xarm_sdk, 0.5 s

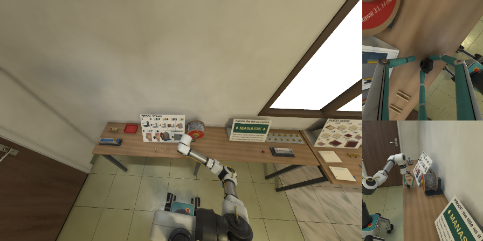R 549 37 816, 18 1 -98, -98 -6 -18, 46, tips 0 -28 200, 26 14 200, -26 14 200. Base. Camera 68 6 1905, 60 9 -79, 14 -99 0
arm.set_servo_cartesian([549.4, 36.7, 815.6, -169.8, -0.2, -86.7])
arm.set_gripper_position(222)
arm.move_thumb(0.0, -28.2, 199.7)
arm.move_index(26.5, 13.9, 199.6)
arm.move_middle(-26.2, 13.9, 199.6)
base.move(0.0, 0.0, 0.0)

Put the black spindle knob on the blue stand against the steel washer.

arm.set_servo_cartesian([542.0, 37.3, 807.0, -191.3, 0.3, -85.2])
arm.set_gripper_position(150)
arm.move_thumb(0.0, -28.8, 199.4)
arm.move_index(13.3, 11.8, 197.0)
arm.move_middle(-14.1, 11.8, 197.5)
